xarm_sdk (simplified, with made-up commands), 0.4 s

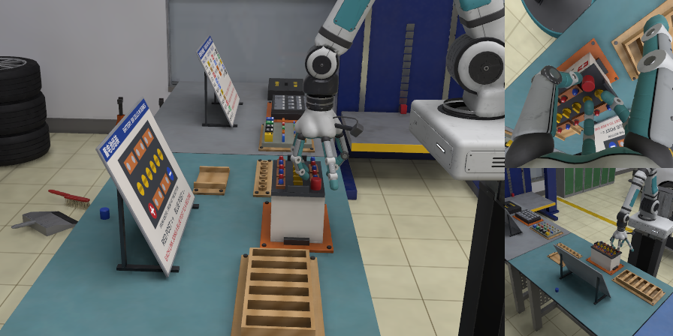R 386 -43 181, 0 0 -100, 100 -9 0, 44, tips 0 -30 146, 104 -34 136, 18 24 146, -17 24 146, -102 -33 138. Base. Camera 587 1311 684, -4 -94 -34, -100 4 1
arm.set_servo_cartesian([385.6, -42.6, 180.9, 180.0, 0.0, 84.7])
arm.set_gripper_position(234)
arm.move_thumb(0.0, -30.4, 146.0)
arm.move_index(104.0, -33.8, 136.5)
arm.move_middle(17.6, 23.9, 146.1)
arm.move_ring(-17.1, 23.8, 145.8)
arm.move_little(-102.1, -32.9, 137.7)
base.move(0.0, 0.0, 0.0)

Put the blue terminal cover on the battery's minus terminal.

arm.set_servo_cartesian([443.4, -29.8, 217.2, 179.9, 0.1, 49.6])
arm.set_gripper_position(252)
arm.move_thumb(0.0, -31.0, 146.9)
arm.move_index(112.0, -36.8, 129.5)
arm.move_middle(18.9, 25.4, 146.3)
arm.move_ring(-18.2, 25.5, 146.8)
arm.move_little(-112.6, -36.0, 129.4)
base.move(-0.1, -0.1, 0.0)
